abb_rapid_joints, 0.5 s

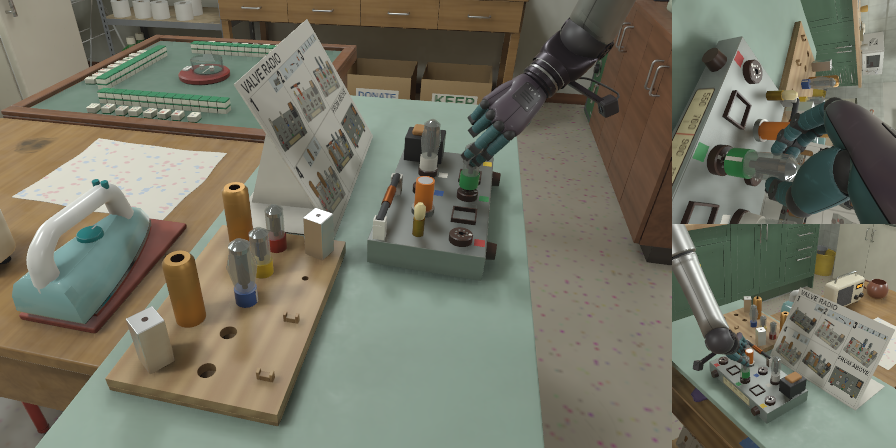R joints 40 53 -23 99 -100 -70 -18, 444 -302 136, 57 -18 -81, 31 95 0, 21, tips 14 29 124, 23 65 125, 6 65 125, -10 43 56, -22 42 51. Torso joints 755. Base. Camera 476 513 525, 21 -80 -56, -97 -24 -1
MoveAbsJ [39.8,53.1,-22.7,99.1,-99.9,-70.4,-17.8], vmax, fine, tool0;
g_MoveTo 20.9;
Set_thumb [14.4,28.7,124.2];
Set_index [23.3,64.6,125.2];
Set_middle [5.7,64.5,125.1];
Set_ring [-9.6,42.7,56.0];
Set_little [-21.8,41.8,51.1];
Set_torso [754.5];
Set_base [0.0,0.0,0.0];

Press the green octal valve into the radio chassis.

MoveAbsJ [39.9,53.9,-22.4,99.0,-99.3,-69.9,-18.3], vmax, fine, tool0;
g_MoveTo 6.1;
Set_thumb [16.7,56.7,114.2];
Set_index [21.6,51.7,121.1];
Set_middle [5.3,48.5,118.1];
Set_ring [-9.7,42.9,55.8];
Set_little [-21.5,41.8,51.1];
Set_base [-0.1,-0.1,0.0];
